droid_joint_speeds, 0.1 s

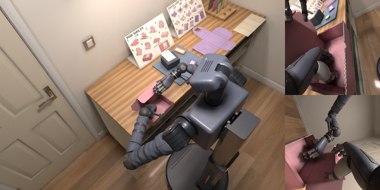R joints 22 40 -35 112 96 -51 -91, 458 -47 989, 47 53 -70, -38 84 38, 74, tips 15 3 124, 21 90 125, 4 94 125, -13 90 121, -28 91 108. L joints 29 39 -61 111 45 -53 -2, 420 59 837, 1 -1 -100, -49 87 -2, 37, tips 15 -25 123, 21 -78 125, 4 -76 125, -13 -77 122, -27 -79 109. Torso joints 767. Base. Camera -182 535 2184, 48 -33 -82, -68 -73 -11

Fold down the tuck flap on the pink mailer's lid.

[0.04, -0.15, 0.22, -0.51, 0.94, -0.71, -0.76, 0.24, 0.000, 0.000, 0.000, 0.000, 0.000, 0.000, 0.000, 0.000, 0.000, 0.000, 0.000, 0.000, 0.000, 0.000, 0.000, 0.00, 0.00, 0.00, 0.00, 0.00, 0.00, 0.00, 0.54, 0.000, 0.000, 0.000, 0.000, 0.000, 0.000, 0.000, 0.000, 0.000, 0.000, 0.000, 0.000, 0.000, 0.000, 0.000, 0.000, 0.000, 0.000, 0.00]
